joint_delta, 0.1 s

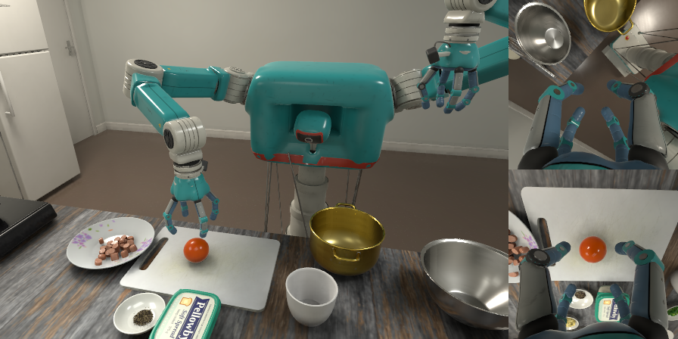R joints 93 58 -91 92 101 -75 4, 513 -248 116, 0 1 -100, 69 72 1, 85, tips 0 -50 123, 48 0 123, 0 48 123, -48 0 123. L joints 120 85 -75 117 -51 104 -27, 327 280 376, 1 0 -100, 0 -100 0, 49, tips 0 35 124, 27 0 124, 0 -27 124, -27 0 124. Torso joints 368. Camera 1101 29 551, -88 -20 -43, -22 98 0

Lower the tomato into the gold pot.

R494492498490494506507501t500500500i501500500m500501500r499500500 L498509502504501504496489t500496499i494500498m500506498r506500498
